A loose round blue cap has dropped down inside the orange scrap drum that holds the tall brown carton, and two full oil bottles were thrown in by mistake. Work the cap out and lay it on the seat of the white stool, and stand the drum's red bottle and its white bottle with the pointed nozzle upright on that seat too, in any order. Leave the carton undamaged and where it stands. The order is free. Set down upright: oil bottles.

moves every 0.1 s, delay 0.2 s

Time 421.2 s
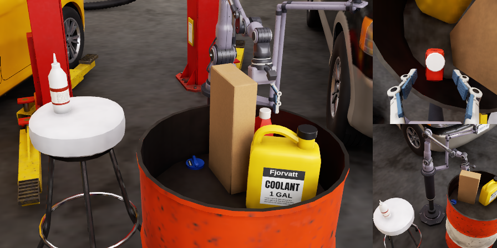C528 R559673596503598479402500482082

R501521495
R500514497
R500510498
R500505499
hold
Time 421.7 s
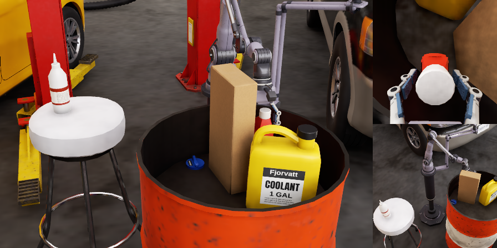C528 R559687593503598479402500482082

R500500500
R500500500500500500460
R500500500500500500460
R500500500500500500460
R500500500500500500460
R500500500500500500490
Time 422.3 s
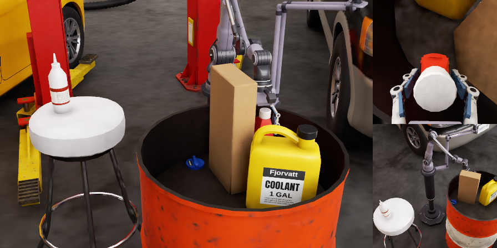C528 R559687593503598479402500482067

R500500500500500500490
R500497500500500500490
R500491500
R500482500
R500475500
R500471500
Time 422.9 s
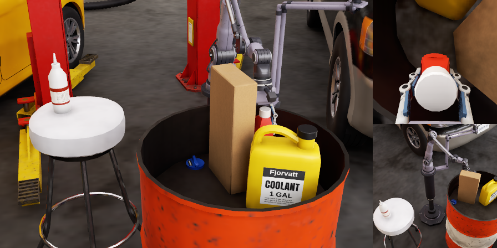C528 R559685593504598479402500482057

R500475500
R500484500
R500493500
hold
hold
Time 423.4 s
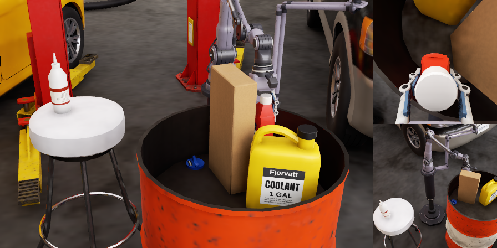C528 R559675593504598479402500482057

hold
R500486500
R500473498500499500500
R501460494
R501451491500498500500
R501446491500498500500
R500446494500497500500
